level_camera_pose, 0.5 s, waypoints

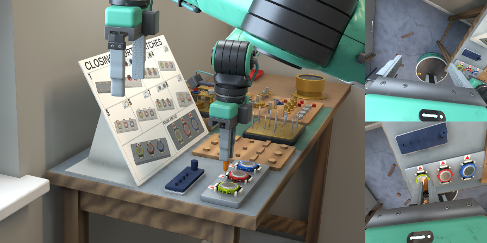R 112 453 1211, 0 100 0, 43 0 90, 11. L -78 236 956, 0 100 0, 19 0 98, 110. Base. Camera 545, 1 30 95, 100 -4 0
R528613553500600500543500590011 L481559489500600500519500598110 B500500500

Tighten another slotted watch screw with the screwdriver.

R528614553500600500600500504000
